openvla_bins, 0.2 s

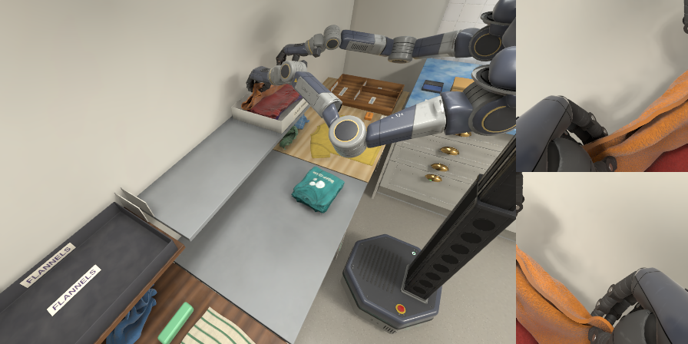R 111 -458 1132, -37 54 76, -88 -47 -9, 4, tips 16 40 123, 22 59 125, 4 59 125, -13 54 122, -28 56 109. L 3 -337 1030, -24 39 89, 63 76 -16, 7, tips 17 -38 123, 21 -60 125, 4 -60 125, -13 -55 122, -28 -57 110. Base. Camera 978, -8 -70 -71

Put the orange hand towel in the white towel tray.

139 139 131 125 135 122 0 128 128 128 128 128 128 128 128 128 128 128 128 128 128 128 137 139 131 120 133 124 0 128 128 128 128 128 128 128 128 128 128 128 128 128 128 128 128 128 128
